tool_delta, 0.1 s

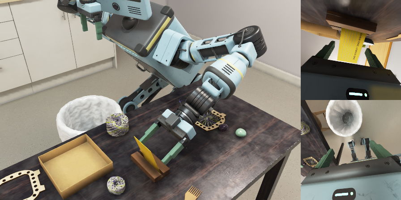R -235 387 1039, 0 100 0, -62 0 78, 110. L 14 568 560, -69 46 -56, 63 0 -78, 94. Camera 644, 0 57 82, 100 0 0

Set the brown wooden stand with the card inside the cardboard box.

R500500500 L502495483502503504500
